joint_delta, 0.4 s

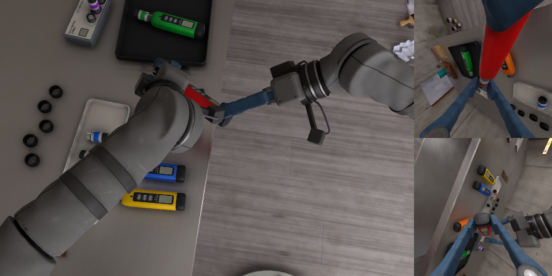R joints 52 34 -50 101 102 -67 57, 582 2 135, 23 80 -56, -27 60 75, 34. L joints 85 31 -92 96 -157 75 -82, 710 88 124, 70 -11 -70, -44 71 -55, 20. Camera 326 143 798, 31 -13 -94, -37 -93 1

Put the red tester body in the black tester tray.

R499500500501499501500491 L497505502512491499511480
